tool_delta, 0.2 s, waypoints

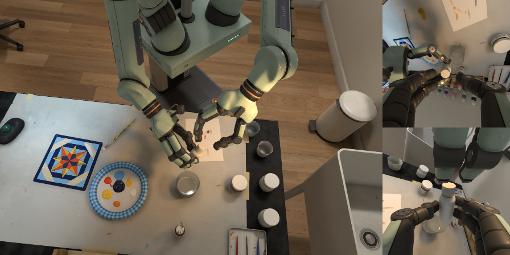R 43 734 288, 65 49 -58, -28 -55 -78, 26, tips 0 -24 176, 15 24 177, -15 24 177. L 93 664 318, -49 78 -37, 86 38 -34, 42, tips 0 33 177, 15 -31 178, -15 -31 178. Camera 1693, 5 88 47, 100 -6 0

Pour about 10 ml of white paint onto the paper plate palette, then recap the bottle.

R501500500500500500485t500517494i500487496m500485495 L499498519495499500492t500495500i500504500m500504500
